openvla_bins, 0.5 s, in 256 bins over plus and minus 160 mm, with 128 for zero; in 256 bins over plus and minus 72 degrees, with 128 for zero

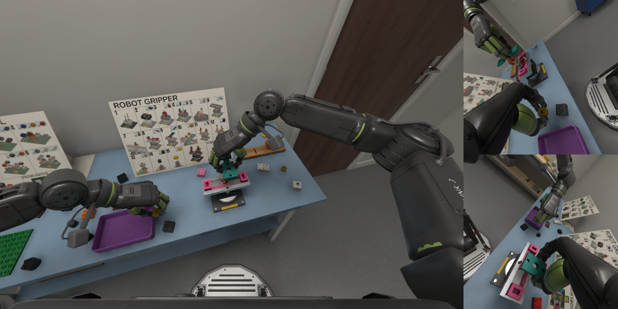R -10 38 511, 0 65 76, -98 17 -14, 34, tips 14 23 124, 22 72 125, 6 72 125, -10 43 56, -22 42 50. L -231 174 496, 0 65 76, -92 30 -26, 15, tips 14 -33 123, 24 -62 125, 5 -63 125, -10 -43 56, -22 -42 51. Base. Head 0 49. Camera 1402, 0 -66 -75

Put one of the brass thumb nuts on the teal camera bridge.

117 139 144 128 126 125 51 128 128 128 128 128 128 128 128 128 128 128 128 128 128 128 128 128 128 128 128 128 0 128 128 128 128 129 128 128 128 128 128 128 128 128 128 128 128 128 128 128 128
